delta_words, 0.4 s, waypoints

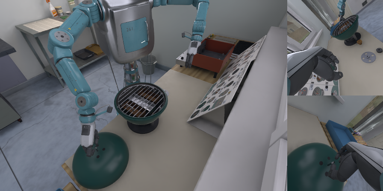R -247 599 308, -1 100 0, -10 0 -99, 11, tips 17 29 106, 18 65 107, 6 43 74. L 257 490 790, -4 100 -9, 33 10 94, 30, tips 15 -24 125, 24 -69 126, 6 -69 125. Base. Camera 1492, -4 68 73, 100 5 0

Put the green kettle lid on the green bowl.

R down 31 tipaway 0 open 1t500500499i500501500m500500500 L right 0 close 1t500500500i500500500m500499500 B500500500
